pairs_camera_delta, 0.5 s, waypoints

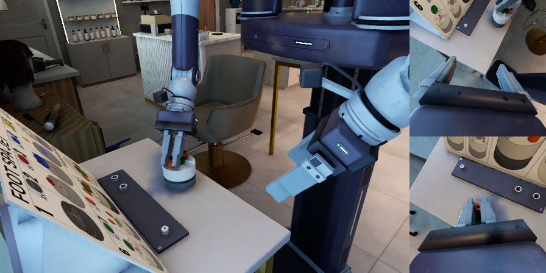R -82 60 653, -14 97 -20, -96 -9 25, 17. L 130 54 419, -50 56 66, 51 -43 74, 94. Base. Camera 1281, -5 -89 -46

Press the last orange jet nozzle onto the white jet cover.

R: position x=+0 y=+0 z=+0 grip=+10 | L: position x=+0 y=+0 z=+0 | base forward=+0 left=+0 turn_left=+0.0
